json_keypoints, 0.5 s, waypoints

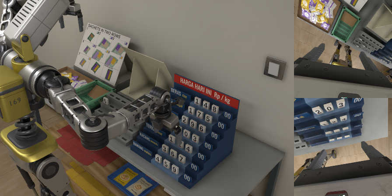R 326 -512 222, 22 0 -98, 1 -100 0, 110. L 403 220 469, 0 0 -100, 30 -95 0, 110. Base. Camera -445 -1208 1043, 59 61 -53, 71 -70 -2
{"right": {"points": [299.6, -512.2, 339.2, 325.5, -447.1, 222.1, 326.8, -577.1, 222.2]}, "left": {"points": [402.4, 220.2, 589.5, 422.0, 158.2, 469.4, 383.1, 282.3, 469.5]}, "base": [0.0, 0.0, 0.000]}

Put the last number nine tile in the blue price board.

{"right": {"points": [282.4, -490.4, 449.6, 313.3, -425.1, 333.8, 314.5, -555.1, 333.8]}, "left": {"points": [402.9, 220.2, 589.0, 422.4, 158.2, 469.0, 383.5, 282.3, 469.0]}}
